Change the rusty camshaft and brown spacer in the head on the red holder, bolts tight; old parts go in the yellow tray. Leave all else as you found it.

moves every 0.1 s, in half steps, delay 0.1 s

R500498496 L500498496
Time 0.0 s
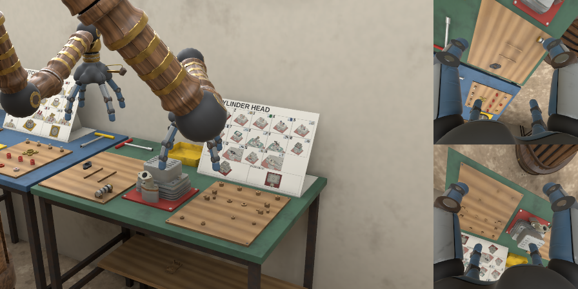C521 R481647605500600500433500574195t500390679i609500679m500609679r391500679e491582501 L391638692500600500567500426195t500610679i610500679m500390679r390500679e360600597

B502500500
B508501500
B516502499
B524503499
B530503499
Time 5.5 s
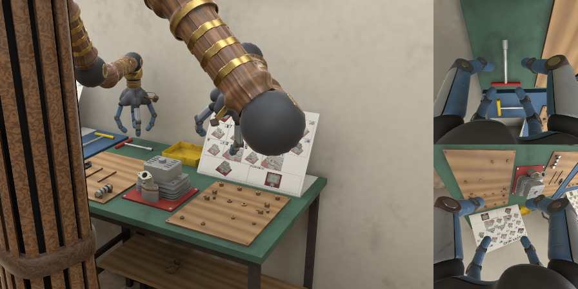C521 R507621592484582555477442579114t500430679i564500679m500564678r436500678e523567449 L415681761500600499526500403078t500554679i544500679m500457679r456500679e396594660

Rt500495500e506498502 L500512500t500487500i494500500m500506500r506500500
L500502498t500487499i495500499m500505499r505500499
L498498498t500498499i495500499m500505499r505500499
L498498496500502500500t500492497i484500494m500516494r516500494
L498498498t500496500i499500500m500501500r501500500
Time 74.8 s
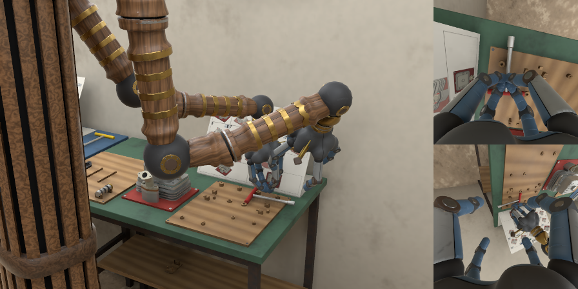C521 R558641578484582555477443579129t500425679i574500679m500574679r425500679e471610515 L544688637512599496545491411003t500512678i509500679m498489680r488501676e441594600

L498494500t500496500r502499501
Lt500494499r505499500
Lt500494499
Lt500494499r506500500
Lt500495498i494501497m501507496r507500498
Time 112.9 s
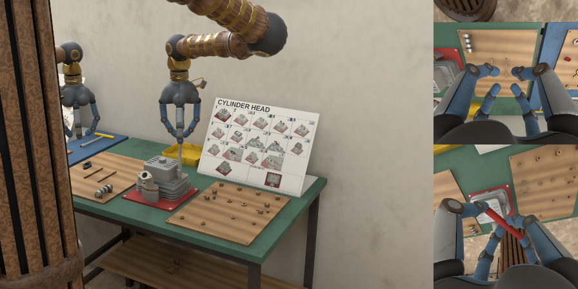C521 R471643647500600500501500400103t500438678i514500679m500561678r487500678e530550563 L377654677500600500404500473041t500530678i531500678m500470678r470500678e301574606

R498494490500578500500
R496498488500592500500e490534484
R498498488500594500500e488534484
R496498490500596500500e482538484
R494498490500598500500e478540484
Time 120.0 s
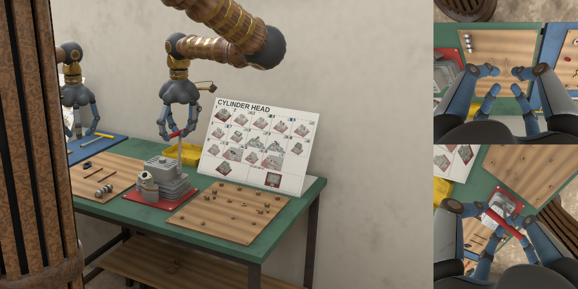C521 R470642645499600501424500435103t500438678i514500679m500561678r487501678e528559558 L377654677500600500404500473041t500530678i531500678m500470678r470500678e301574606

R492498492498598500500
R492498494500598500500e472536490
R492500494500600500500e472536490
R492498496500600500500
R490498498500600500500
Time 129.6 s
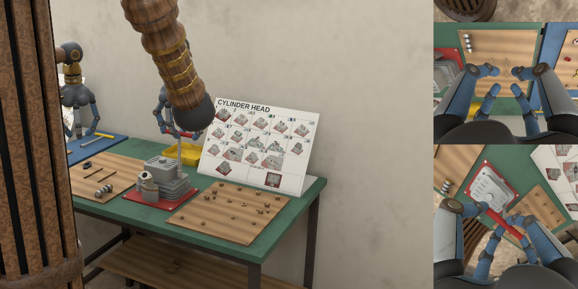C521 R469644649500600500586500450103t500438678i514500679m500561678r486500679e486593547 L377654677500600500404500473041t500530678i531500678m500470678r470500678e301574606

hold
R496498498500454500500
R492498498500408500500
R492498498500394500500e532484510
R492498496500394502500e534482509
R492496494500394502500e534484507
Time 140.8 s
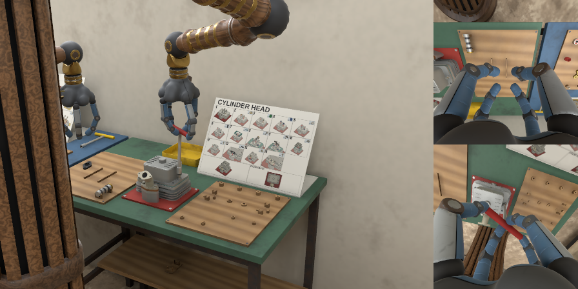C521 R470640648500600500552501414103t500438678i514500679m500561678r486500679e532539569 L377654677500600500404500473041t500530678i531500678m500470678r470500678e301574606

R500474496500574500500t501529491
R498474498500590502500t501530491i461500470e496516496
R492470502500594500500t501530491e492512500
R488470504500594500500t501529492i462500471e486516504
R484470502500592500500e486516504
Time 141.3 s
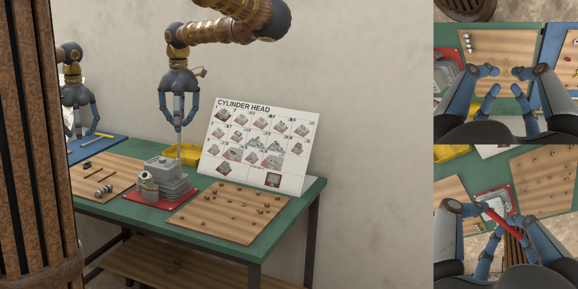C521 R469633649500600501480500402103t500438678i514500679m500561678r486500679e531543567 L377654677500600500404500473041t500530678i531500678m500470678r470500678e301574606

R486468502500590500500e484516506
R482476506500592500500t501530491i461500470e478520508
R472488512500594500500t501530491e466526515
R466496515500594500500t501529492e458528519
R464498517500596500500e456528517
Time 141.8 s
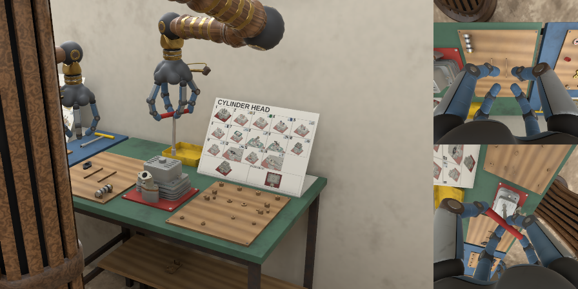C521 R463627652500600501411500454103t500438678i514500679m500561678r486500679e525549569 L377654677500600500404500473041t500530678i531500678m500470678r470500678e301574606

R464498517500596502500e454528517
R464498515500596500500t501529492e454528515
R464498515500596500500t501530492e454526515
R464498515500594500500t501529492e454524515
R464498515502594500500t501529492e452522515
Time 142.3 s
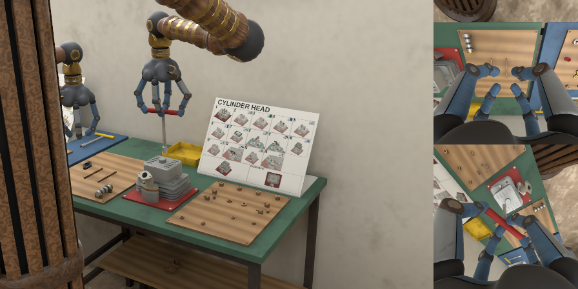C521 R453627657499600500410500544103t500438678i514500679m500561678r486500679e513557572 L377654677500600500404500473041t500530678i531500678m500470678r470500678e301574606

R466498515502596500500t501530491e452522513
R466500515500598500500t501530492e450522513
R468506512500598500500t501530492e450522511
R468506512502598500500t501530492e450522509
R470506512502600500500t501530491e450520509
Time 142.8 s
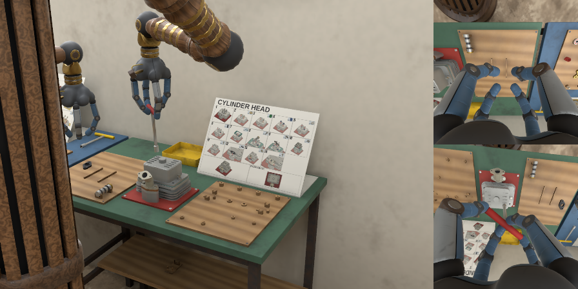C521 R444629662499600500483500599103t500438678i514500679m500561678r486500679e500563575 L377654677500600500404500473041t500530678i531500678m500470678r470500678e301574606

R474510510502600500500t501530491e452522505
R486520504502602500500t501530491e460526497
R496528498502604500500t501530492i462500471e466530489
R498532496502604500500t501530492e466530487
R500532496500604500500t501530492e466528487
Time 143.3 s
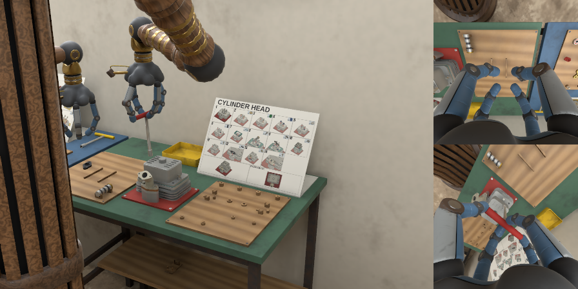C521 R440634665499600500573500568103t500438678i514500679m500561678r486500679e490571573 L377654677500600500404500473041t500530678i531500678m500470678r470500678e301574606

R500528494500604500500t501529492i462500472e466526489
R500536492500604500500i461500470m499459487r537500472e466530485
R500522498502604500500t500516495i467500477m498478493r536500476e468522488
R498518496500602500500t500510498i460500479m498489498r543500476e470518490
R500510496500580498500t500508499i459501476m498492499r545501474
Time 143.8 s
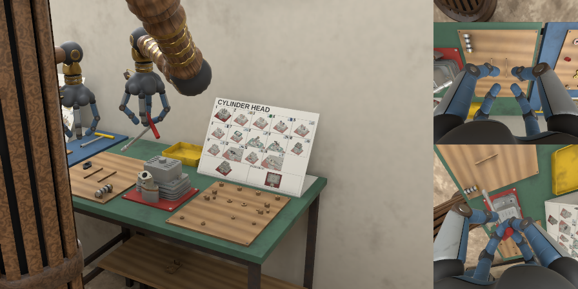C521 R440642665499600500597501474032t500469670i503499676m501521666r493499677e481578569 L377654677500600500404500473041t500530678i531500678m500470678r470500678e301574606

R500506494502538498500t500507499i464500468m499493499r541501466
Rt500484509i503500498m500521513r503500496
Rt500488510m500517513
R500498496500500500500t500491507m500513510
Rt500501502
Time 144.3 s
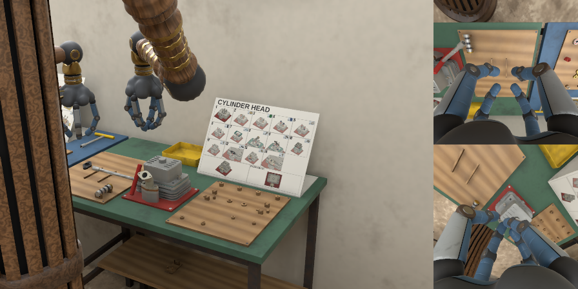C521 R440643665500600500586500449049t500463678i507500680m500531677r491500681e480580568 L377654677500600500404500473041t500530678i531500678m500470678r470500678e301574606

Rt500505500m500497501
Rt500505500m500496500
Rt500506500m500495500
Rt500505500m500495500
Rt500505500m500495500
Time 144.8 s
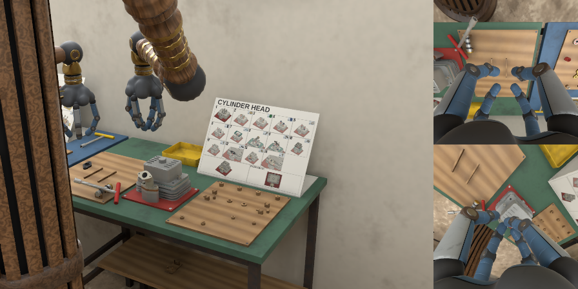C521 R440643665500600500586500449038t500470679i508500680m500528679r491500680e480580568 L377654677500600500404500473041t500530678i531500678m500470678r470500678e301574606

Rt500505500m500495500
Rt500505500m500495500
R500498498t500505500m500495500
Rt500505500m500494500
Rt500505500m500494500
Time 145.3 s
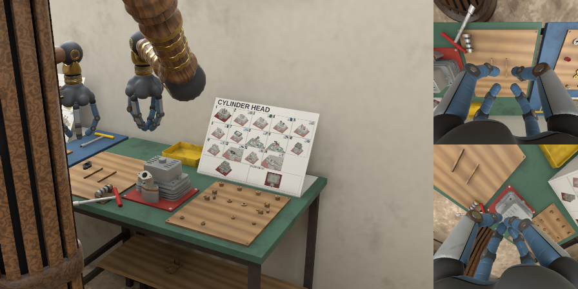C521 R440643665500600500586500449023t500477679i508500680m500521679r491500680e480580568 L377654677500600500404500473041t500530678i531500678m500470678r470500678e301574606

Rt500505500m500494499
Rt500505500m500494499
Rt500505500m500494499
Rt500506499m500494499
R500496496t500502499i506500499m500499499r495501498 L500498496t500499500i499500500m500501500r501500500
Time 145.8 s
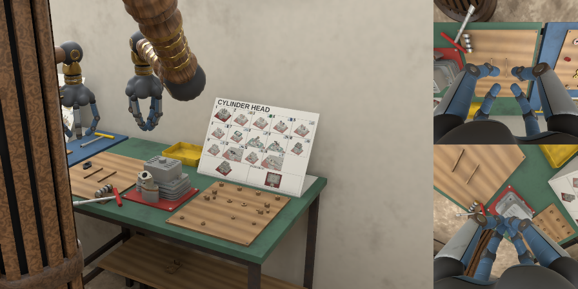C521 R440643665500600500586500449011t500484680i508500680m500515680r491499681e480580568 L377654677500600500404500473041t500530678i531500678m500470678r470500678e301574606

R502476494t500496499i512500499m500505499r488501499 L502502488502504500500t500496500i496500500m500504500r504500500
R504454492500496500500t500489500i517500500m500511499r482500501 L506506480502508502500
R518442474500482500500t500485500i519500500m500516500r481500500 L506506476502508504500t500496500i496500500m500504500r504500500
R533442451500466500500t500483500i519500500m500519500r482500500 L508506474504508502500t500499500i497500499m500503499r503500499
R543460435500456500500t500483499i519500500m500519500r482500499 L509510466504512502500t500492496i487500494m500513494r513500494
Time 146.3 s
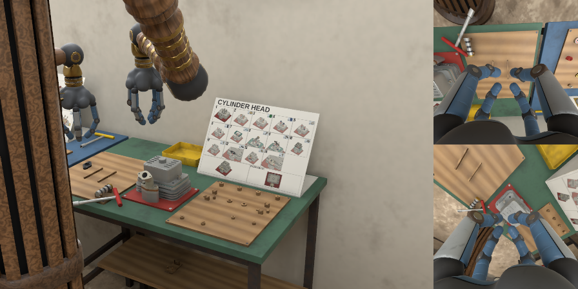C521 R442633661500600501591501458034t500472679i526500678m500526679r473500679e485581564 L378656673499600501403499478032t500526678i527500678m500474678r474500679e300574605

R549482429498450500500t500482500i519500501m500519500r481500500e549522455 L511514458506516504500t500501500i500501500m499500500r500501500
R551494427498448500500t500482500i519500500m500519500r481500500e549520451 L513516454506518506500t500495498i493500497m500507497r507500497
R551494427498448500500t500483500i519500500m500519500r481500500e543520447 L513518454506518506500t500491495i487500493m500513493r513500493
R551496427496448498500t500483500i519500500m500519500r482500500e539520447 L513518452506518504500t500486493i481500489m500518489r519500489
R551496427496448498500t500483500i519500500m500519500r482500500e537518447 L513518450506518504500t500506503i507500504m500493504r493500504
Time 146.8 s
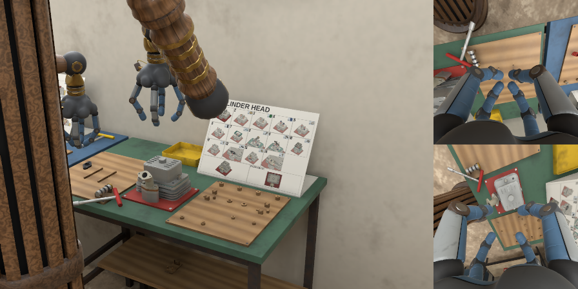C521 R456629642499600502600501505091t500444679i555500679m500555679r445500679e497589548 L381660662495600508400496493009t500517674i513500672m500487672r487500672e297572602

R551494425498448498500t500484500i517500500m500517500r483500500e537516441 L515520450506520506500t500505504i505500504m500495504r495499504
R551494427500448498500t500489500r488500500e537516437 L515520448506520506500t500509505i513499507m500487507r487499507
R549496429502450496500e533516435 L513518448506520504500t500504503
R547494431504452496500e521518430 L513518450504520504500i506500503
R541494437506458496500e511520430 L511516456504518504500
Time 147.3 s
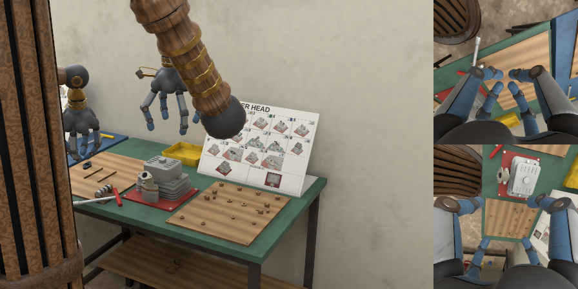C521 R469627623501600505586497551129t500426679i574500679m500574679r426500679e505595527 L385666649493599515401491512028t500524679i523500678m500477678r477500678e296570603

R537496443508464494500 L509514462504514504500
R533496447508466494500 L509514464504514504500
R531494454508468494500e535496439 L509514466504512504500
R531494456510470494500e559480441 L510514468504510504500
R533496455510470496500e575468439 L510514470504512504500
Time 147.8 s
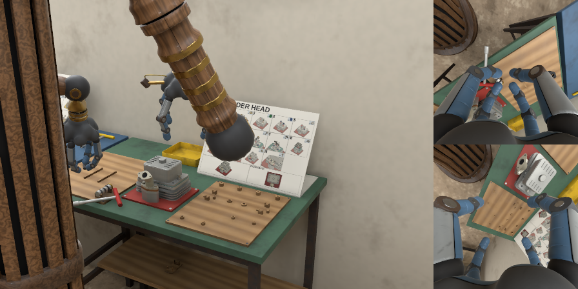C521 R478625610503599515563486576129t500425679i574500679m500574679r426500679e513596508 L387670640491598520404486524030t500525679i525500679m500475678r476500679e297571603

R533496451512468496500e589454431 L510514470504512502500
R535494447516466494500e599438418 L508516470504510502500
R537494441518464494500e589434403 L508518470502510504500
R541494437518460496500 L508520470502512504500
R543492435520458496500 L506522474504510502500
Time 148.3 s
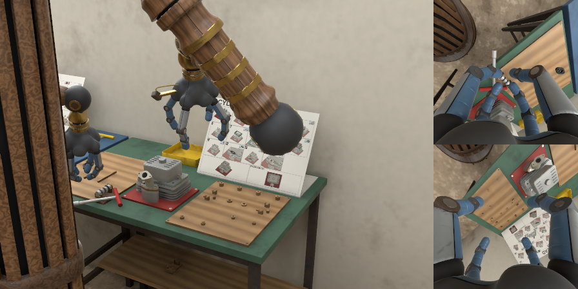C521 R488624597502595531534470589129t500425679i574500679m500574679r426500679e535580482 L390675632490597524408482534030t500525679i525500679m500475678r476500679e299573605

R545492433522456496500 L504524478504508502500
R547492431524454494500 L504524484
R549494431524454494500 L502524488500504500500
R547494433524454496500e514390370 L502524490500504500500
R537494445520462496500e506404400 L500522494
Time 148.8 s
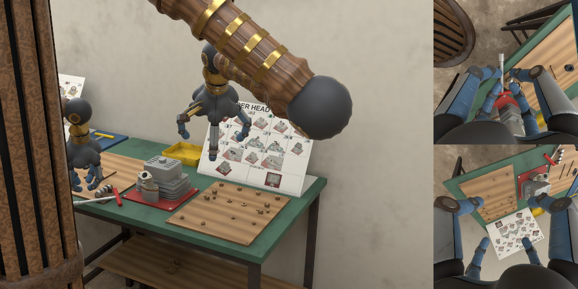C521 R500622579491587549493450586129t500425679i574500679m500574679r426500679e544554444 L391682627491596527410480540030t500525679i525500679m500475678r476500679e302576605

R529494460516472496500e509418436 L498518498
R516496478 L498516500
R506498494502496502500 L498514500
L500508500
L500504498
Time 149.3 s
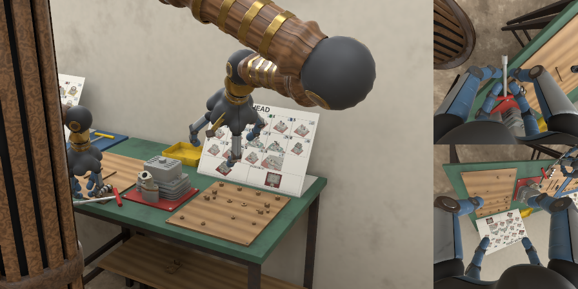C521 R505621572484582555478442579129t500425679i574500679m500574679r426500679e545543435 L391687627491596527410480540030t500525679i525500679m500475678r476500679e303577605

L498502498
hold
hold
hold
hold
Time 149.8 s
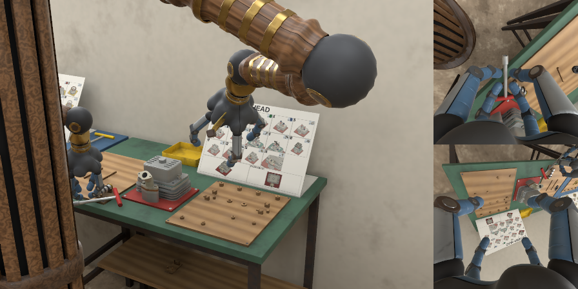C521 R505621572484582555478442579129t500425679i574500679m500574679r426500679e545543435 L391688627491596527410480540030t500525679i525500679m500475678r476500679e303577605

hold
L498500500
R496500502 L498500502
hold
L498500500
R498498500
hold
L498500500t500499499i499500500m500501500r501500500
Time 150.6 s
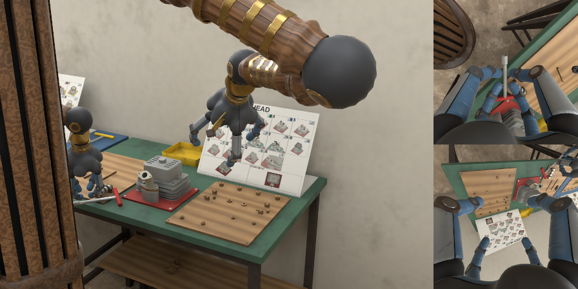C521 R505621573484582555478442579129t500425679i574500679m500574679r426500679e545543436 L391688627491596527410480540030t500525679i525500679m500475678r476500679e303577605

L498512502502500500500t500496499i497500499m500503499r503500499
L496526504502500502500t500499500i499500500m500500501r501500500
L496528504t500498499i498500499m500502499r502500499
L498524504t500501501i500500501m500500501r499500501e510508506
L498520504t500501500e508506506
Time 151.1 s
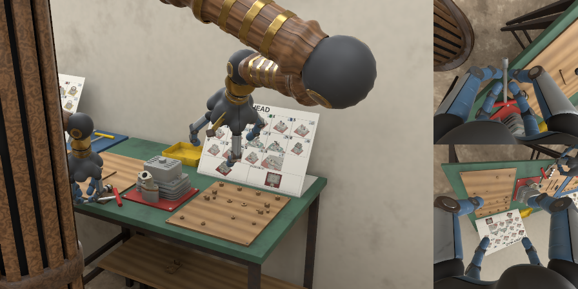C521 R505621573484582555478442579129t500425679i574500679m500574679r426500679e545543436 L391693628490596528411479540025t500522678i523500678m500477678r478500678e305579605

L496518506e506504502
L496516504e506504502
L496514502
L498508502
L498504502
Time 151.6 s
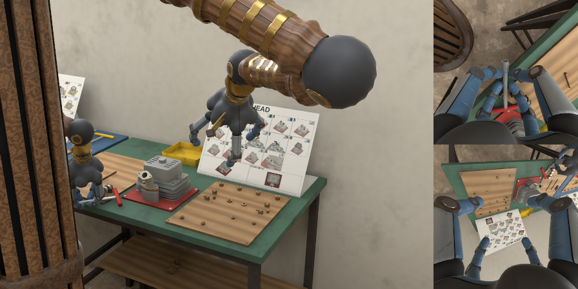C521 R505621573484582555478442579129t500425679i574500679m500574679r426500679e545543436 L391698630490596528411479540027t500523679i523500679m500477679r477500679e307580605

L498502500
hold
hold
Lt500496501i495500500m500505500r505500500
Li494500500
Lt500495500i494500500m500506500r506500500
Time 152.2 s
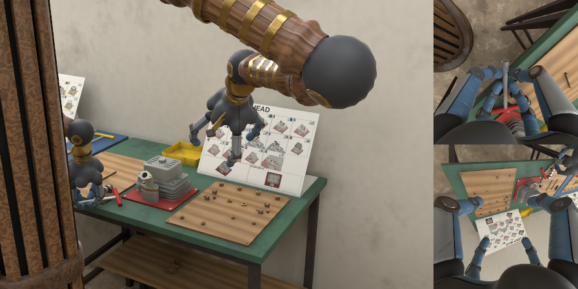C521 R505621573484582555478442579129t500425679i574500679m500574679r426500679e545543436 L391698630490596528411479540023t500521679i521500680m500479679r479500679e307580605

Lt500499499i496500499m500501499r506500499
Lt500490495i487500493m500512493r512499493
Lt500481489i473501482m499526483r526499483
Lt500473482i462502471m499537472r536498472
Li465505473m496535474r532496476
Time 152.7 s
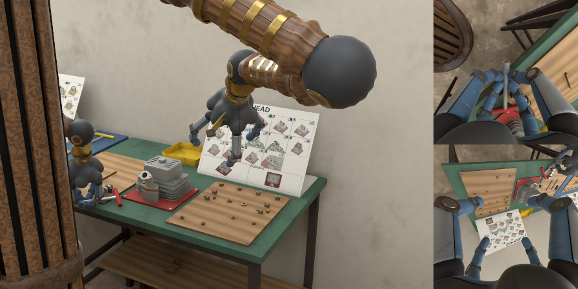C521 R505621573484582555478442579129t500425679i574500679m500574679r426500679e545543436 L391698630490596528411479540011t500515677i515496677m503485677r488504676e307580605

Li466507474m495534475r528493479
Lt500478485i466508474
Lm494534475r527492480
hold
L498500500502498500500i466510474r527491480
hold
Lt501478485i466511473m493534475r527490480
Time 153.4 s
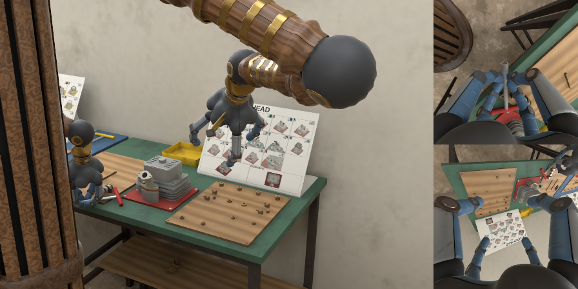C521 R505621573484582555478442579129t500425679i574500679m500574679r426500679e545543436 L391698630490595528411479539009t500515677i514496677m503485676r489504675e307581605

L498496498
L500492498t501478485i466512473r527488480
L500488496
L500486496
L500488496t501478485i466514473m492534474r527487480
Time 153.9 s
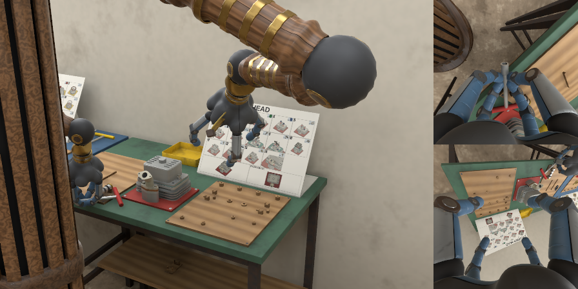C521 R505621573484582555478442579129t500425679i574500679m500574679r426500679e545543436 L391696629489595528411479539009t500514676i514496677m503485677r489504675e306580605

L500488498
L498490498t501478485i466515473r527486480
L498494498t501478485r527485480
L500496498500500498500t501478485i466516473m491534474r527484480
Lt502478485
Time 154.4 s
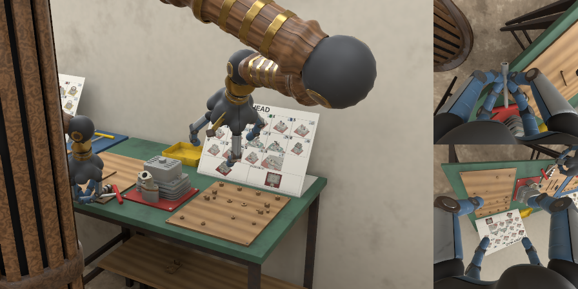C521 R505621573484582555478442579129t500425679i574500679m500574679r426500679e545543436 L391694629490595528410479539009t500514676i514496677m503485677r488503675e306580605

Lt502478485i465517472r527483479
L498498500t502478485
Lt502478485i465518472m490534474r527482479
Lt502478485
Lt502478485i465519472r527481480
L500492498t502478485
L500476496t502478485r527480479
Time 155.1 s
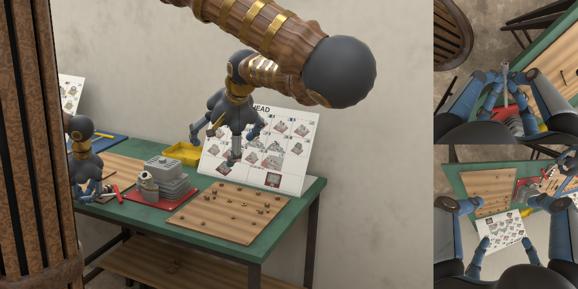C521 R505621573484582555478442579129t500425679i574500679m500574679r426500679e545543436 L391694629490596528410479539010t500515677i514496677m503485677r488503676e305579605

L500462494t502478485i465520471m489535473
L502456494t502478485r527479479
L502454498t502478485i465521471
L502452504498502498500t502478485m488534474e488484512
L506446512496502498500t503478485e488482520
